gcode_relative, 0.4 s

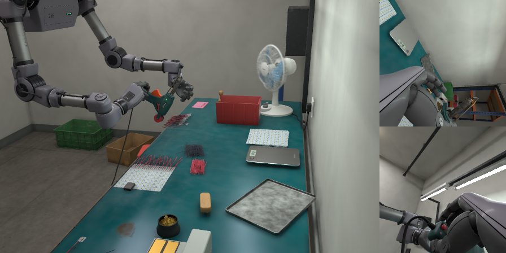R 430 -12 301, 16 94 -29, 46 19 87, 30, tips 18 23 124, 22 69 125, 5 66 125, -12 43 56, -28 40 51. L 562 87 310, -6 -96 28, -88 19 44, 58, tips 15 -10 124, 24 -84 126, 5 -84 125, -14 -83 122, -36 -84 109. Base. Camera 1023 -1334 683, -27 90 -35, 96 27 -4

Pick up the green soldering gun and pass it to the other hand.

T1 G91 G1 X1.6 Y17.2 Z20.6 A2.1 B-4.1 C-2.2 S15.0
T1 M100 (thumb) -1.0 -0.7 -0.7
T2 G91 G1 X-1.8 Y-15.7 Z2.2 A0.0 B0.0 C0.0 S58.4
